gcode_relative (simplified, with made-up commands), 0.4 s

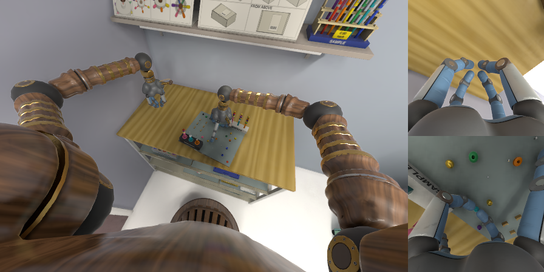R 693 18 852, 0 0 -100, 24 97 0, 11, tips 0 -15 163, 143 0 160, -1 15 163, -143 0 160. L 715 445 961, 0 0 -100, -32 -95 0, 19, tips 0 20 179, 20 0 179, 0 -19 179, -19 0 179. Base. Camera 107 16 1619, 53 10 -84, 19 -98 0

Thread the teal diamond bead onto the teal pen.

T1 G91 G1 X0.3 Y-0.3 Z-0.9 A0.0 B0.0 C0.0 S16.1
T1 M100 (thumb) 0.0 -2.0 0.3
T1 M100 (index) 0.4 0.0 -1.0
T1 M100 (middle) 0.0 1.9 0.3
T2 G91 G1 X0.0 Y0.0 Z0.0 A0.0 B0.0 C0.0 S19.1
